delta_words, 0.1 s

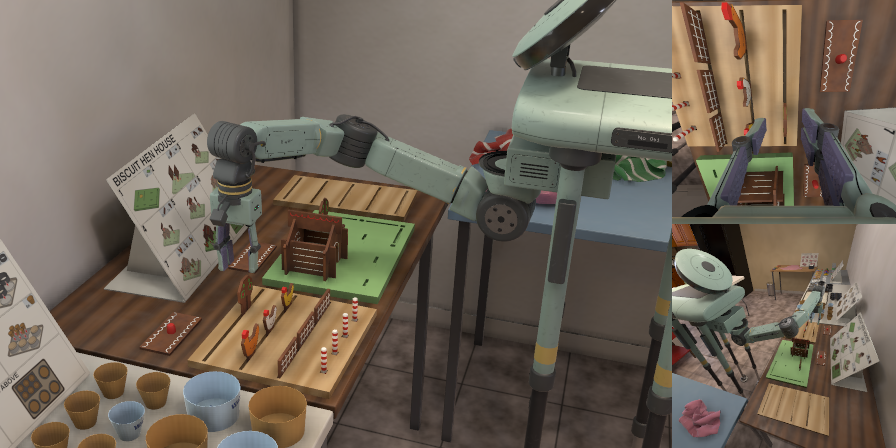R -184 783 1402, 1 100 0, -94 0 34, 45. Base. Camera 926, 0 45 89, 100 -1 0

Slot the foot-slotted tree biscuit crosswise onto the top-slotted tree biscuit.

R left 5 down 20 near 5 tipaway 0 B500500500
